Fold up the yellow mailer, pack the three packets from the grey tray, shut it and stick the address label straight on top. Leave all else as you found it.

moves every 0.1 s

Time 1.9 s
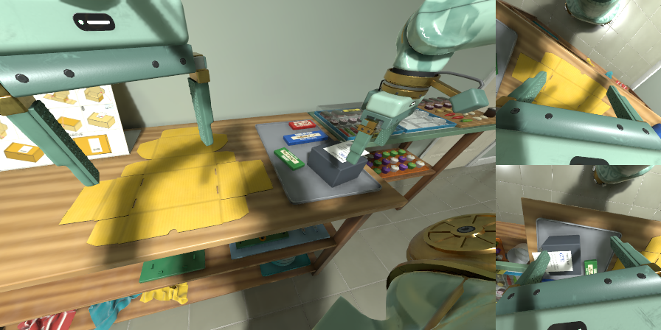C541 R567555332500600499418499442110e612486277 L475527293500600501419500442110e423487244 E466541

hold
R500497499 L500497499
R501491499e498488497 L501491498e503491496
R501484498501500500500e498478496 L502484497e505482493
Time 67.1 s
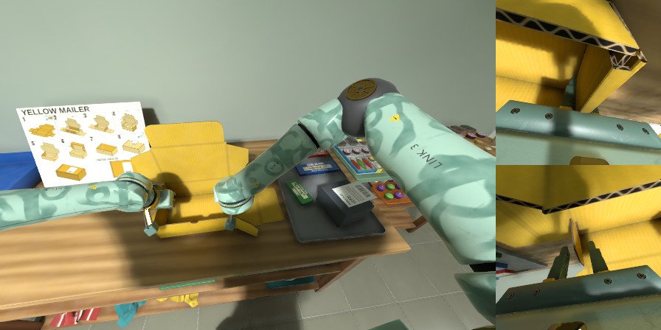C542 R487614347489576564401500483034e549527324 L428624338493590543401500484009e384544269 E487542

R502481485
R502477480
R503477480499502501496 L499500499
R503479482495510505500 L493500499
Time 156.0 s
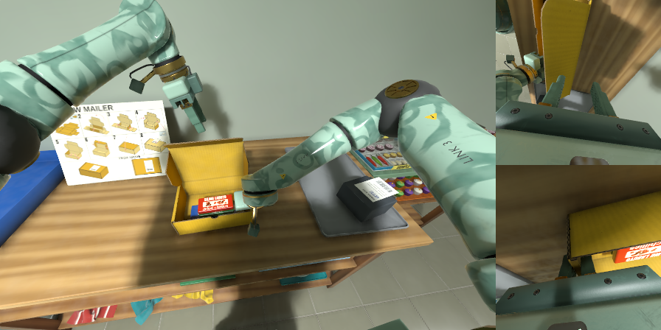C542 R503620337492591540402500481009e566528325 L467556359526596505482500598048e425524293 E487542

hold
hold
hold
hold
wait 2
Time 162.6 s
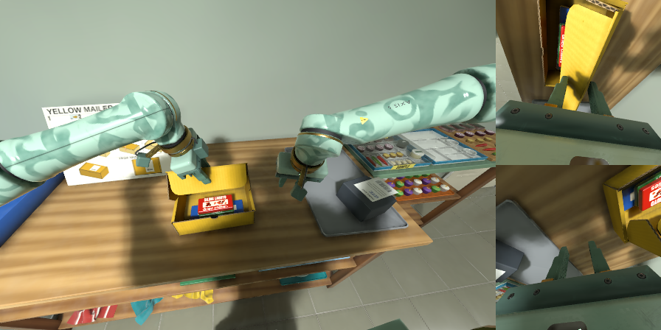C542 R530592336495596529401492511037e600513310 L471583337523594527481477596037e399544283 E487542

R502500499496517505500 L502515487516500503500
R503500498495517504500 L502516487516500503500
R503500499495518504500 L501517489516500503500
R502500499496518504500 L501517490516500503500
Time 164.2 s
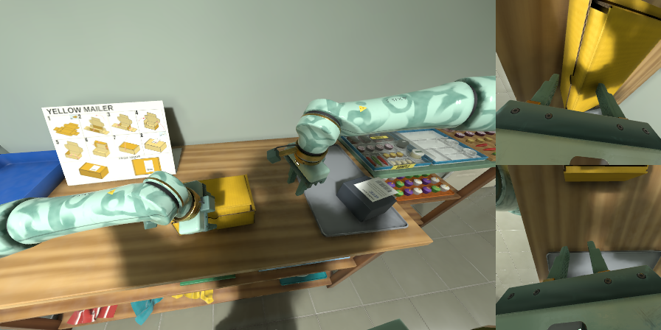C542 R534592334498600510461490591034e603519310 L474605321520588542483461590068e394558276 E487542

R503500499497518501500 L500509498490500498500
R503500498497518501500 L500509498493500499500
R503500498496518501500 L500507499
R502499498496518500500 L500504500
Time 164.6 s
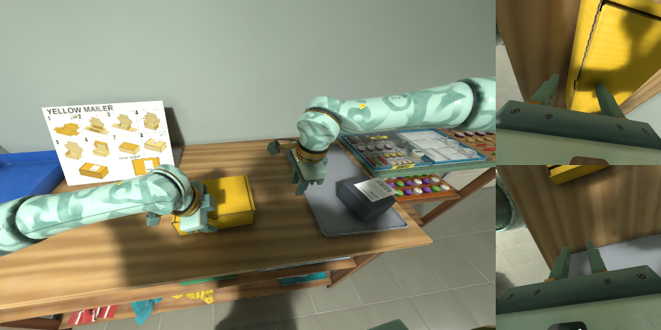C542 R536592333499600504490496599031e604520310 L474609320523593530482474595068e395559276 E487542

R502500498497518500500 L500502500
R502500498497517500500
R502500499498511500500
hold
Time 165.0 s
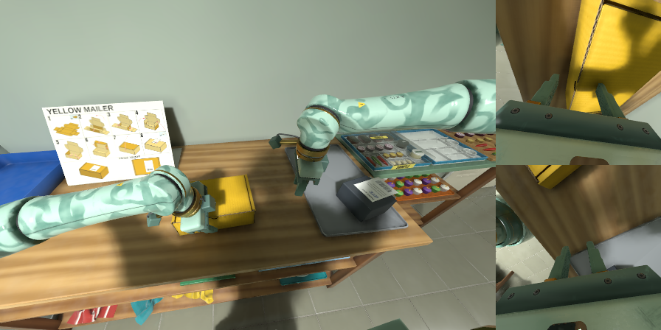C542 R536592333500600500512500599031e604521311 L474609321523593530482474595068e395560276 E487542

hold
L494479498499497500500
L485462495499492499495
L469465490499483497500
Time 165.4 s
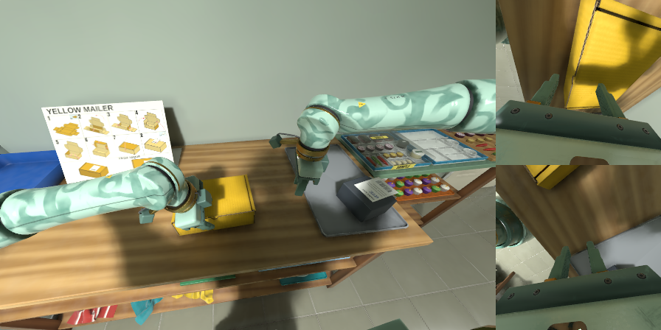C542 R536592333500600500512500599031e604521310 L472601320522593531477474594066e393554276 E487542

L455482485498476496493
L447492483498471495500
L445495483498470495496
L445495485497470495500
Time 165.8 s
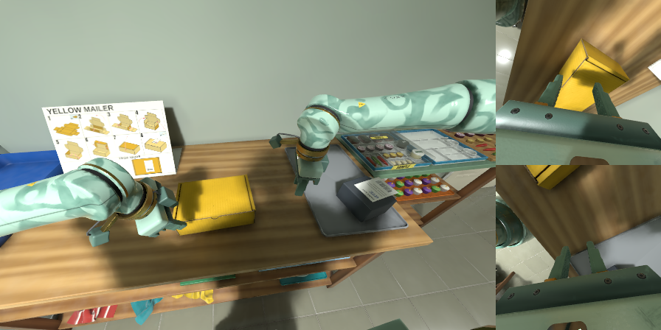C542 R536592333500600500512500599031e604521311 L452596313515592536442479578055e379549261 E487542

L445495486497470494496
L443496489498470495500
L442496490498470495497
L443496488497470495500
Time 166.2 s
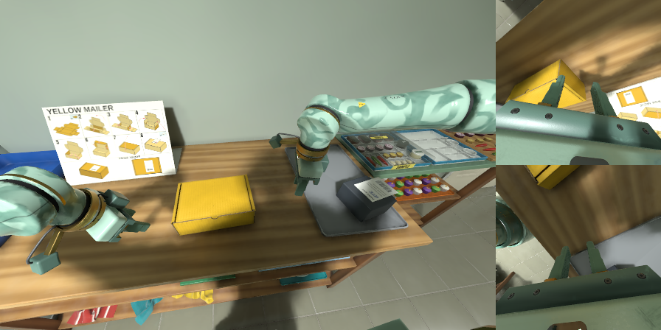C542 R536592333500600500512500599031e604521311 L428594308507592538413487547048e369545240 E487542

L444495484497470495496
L446495479498470495500
L447495476498470495496
L448495476498471496500
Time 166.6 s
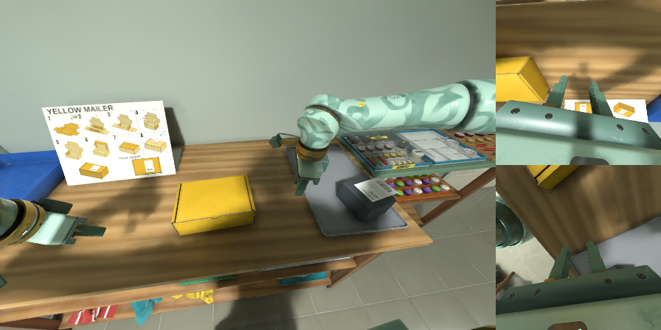C542 R536592333500600500512500599031e604521311 L405592299498593537400496506040e366541219 E487542

L452495480498473496500
L470497488498483497500
L489499495499493499500
hold
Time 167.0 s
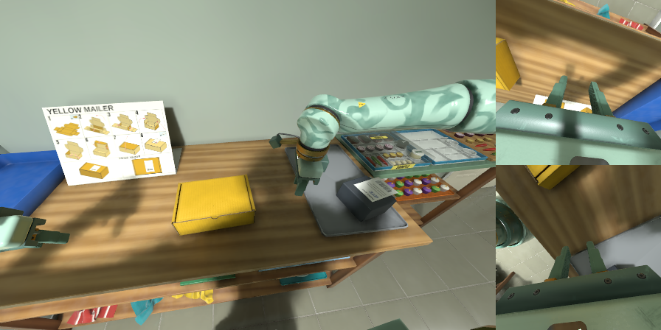C542 R536592333500600500512500599031e604521311 L392591293494594534402501480040e366539209 E487542

hold
hold
hold
B499497500
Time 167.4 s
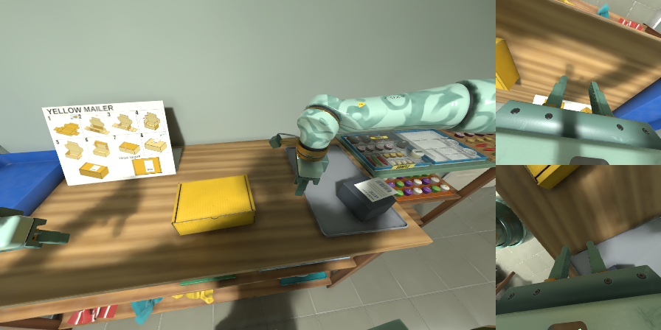C542 R536592333500600500512500599031e604521311 L392591293493594534402500480040e366539209 E487542

B498489500
B496477499
B493465499
B491456498
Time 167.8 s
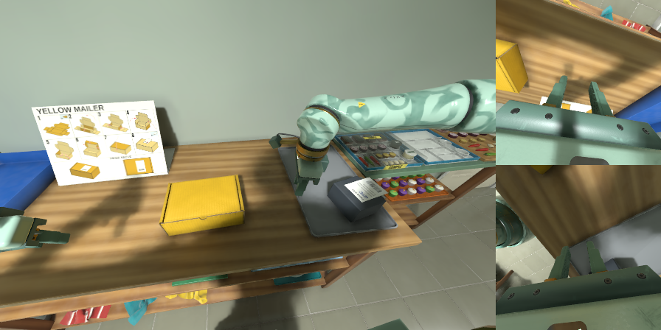C542 R536592333500600500512500599031e602521310 L392591293493594534402500480040e364539209 E487542

B491452498
B491451498
B491454499
B492460499
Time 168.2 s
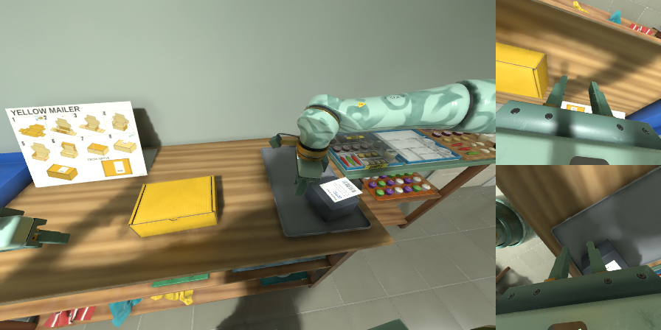C542 R536592333500600500512500599031e601521310 L392591293493594534402500480040e364539209 E487542

L499500499 B494469499
B496480499
hold
hold
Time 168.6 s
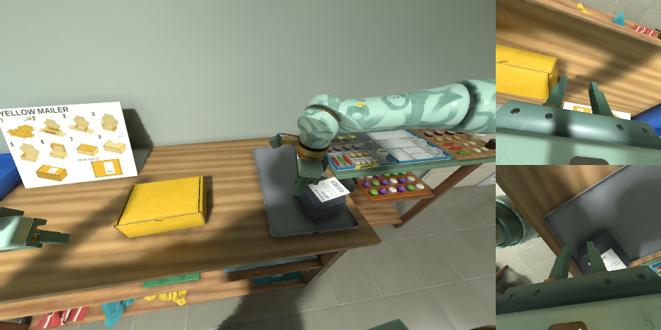C542 R536592333499600500512500599031e603521310 L392591293493594534402500480040e365539209 E487542

hold
hold
hold
R519497507495508505500
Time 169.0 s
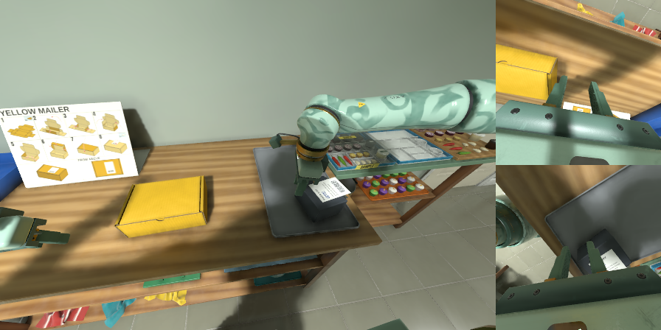C542 R536592333500600500512500599031e604521311 L392591293493594534402500480040e366539209 E487542

R537494514489515509500
R547493518486519511500
R547494518486519511500
R545494518487519511500
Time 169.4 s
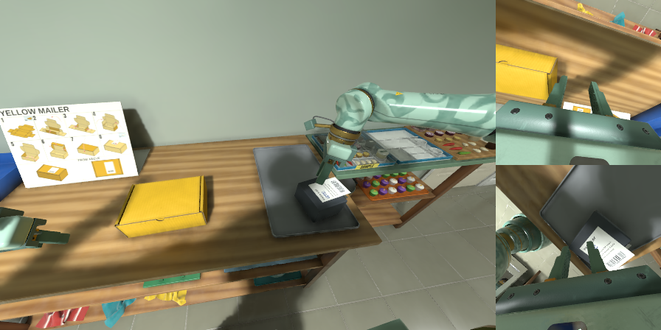C542 R555590341481597483537523590031e616527301 L392591293493594534402500480040e366539209 E487542

R545493518487519511500
R546493518486519510500
R546494518486519510500
R546494518487519510500
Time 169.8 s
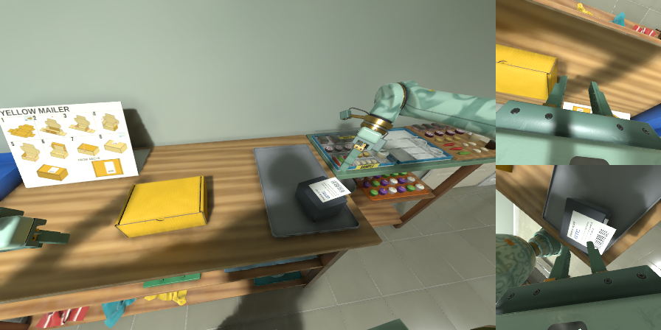C542 R574587349460587472554547570031e621530297 L392591293493594534402500480040e366539209 E487542

R544495517487519511500
R538502515486520511500
R530513512485521512500
R514529506485521512500
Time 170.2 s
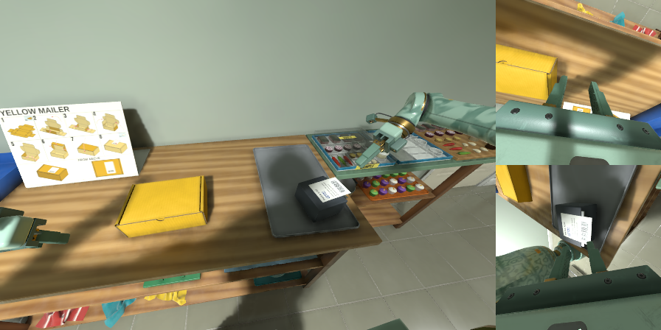C542 R589589356438572470561569540031e619534300 L392591293493594534402500480040e366539209 E487542

R500539500486520511500
R495529498491513506500
hold
hold
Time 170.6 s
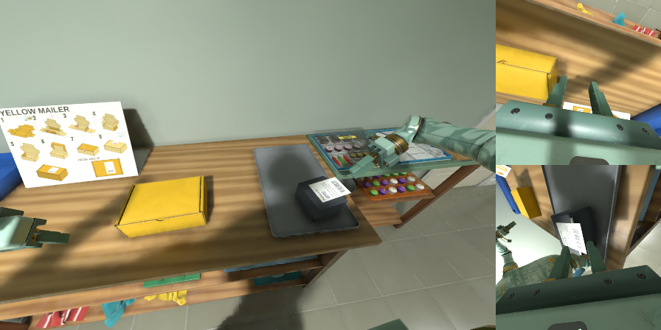C542 R587599355428564473560577523031e618542301 L392591293493594534402500480040e366539209 E487542

hold
R496509496
R491517493e503502497
R487519491
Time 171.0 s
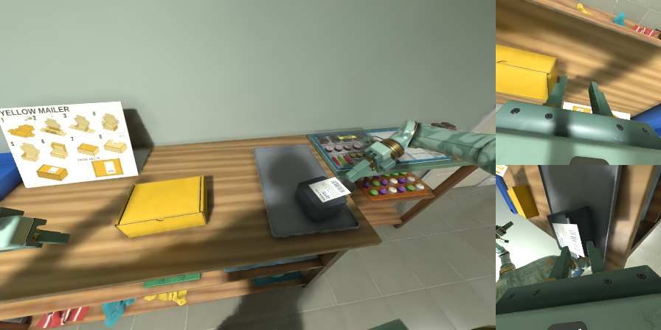C542 R585603353428564473560577523031e618543301 L392591293493594534402500480040e366539209 E487542

R485515492
R485509492
R486502494500499500495
R491494496
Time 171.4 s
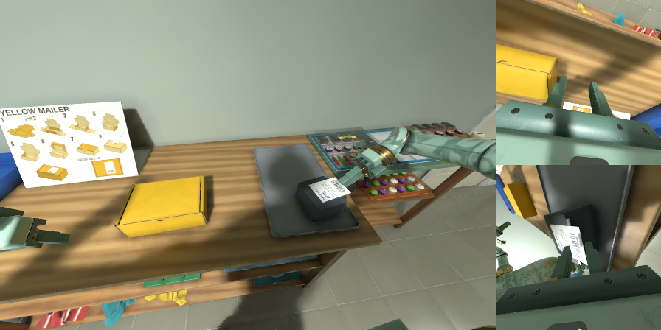C542 R579607350429564472560577523026e620543299 L392591293493594534402500480040e366539209 E487542

R497489499
R500491500
hold
hold
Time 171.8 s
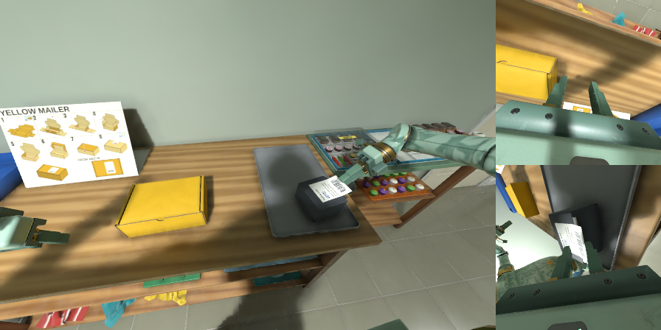C542 R579604350429564472560577523026e621542298 L392591293493594534402500480040e366539209 E487542

R500500500500500500487
hold
R500499499
hold
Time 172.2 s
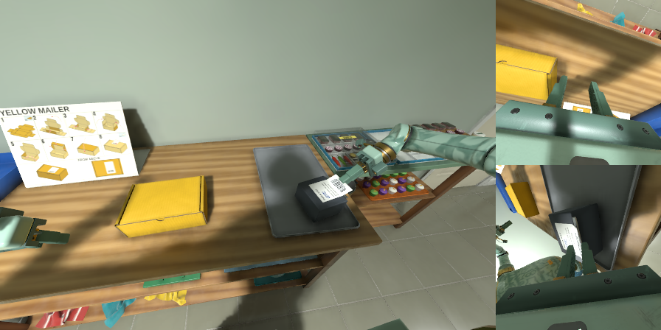C542 R579604350429564472560577523013e621542298 L392591293493594534402500480040e366539209 E487542

hold
hold
R500500500500500500487
hold
hold
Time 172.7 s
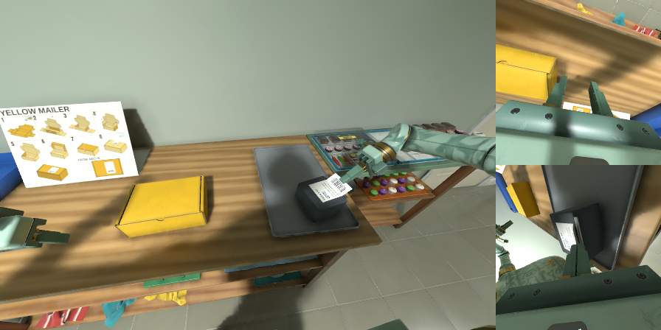C542 R579603350428564472559577523000e621542298 L392591293493594534402500480040e366539209 E487542

hold
hold
hold
R501496500
R500490499
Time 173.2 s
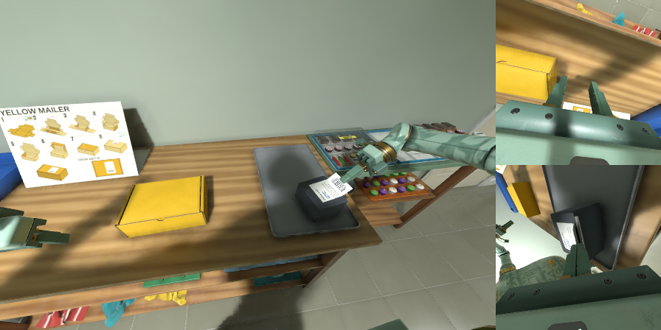C542 R578602350428564472559577523000e621542298 L392591293493594534402500480040e366539209 E487542

R499482499
R497476498
R497471498
R498468499
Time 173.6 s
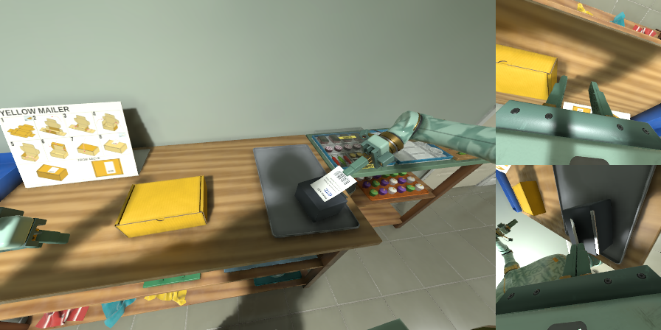C542 R577592350429564472560576523000e623539295 L392591293493594534402500480040e366539209 E487542

R504464501
R508464502500500501500
R507476502
hold
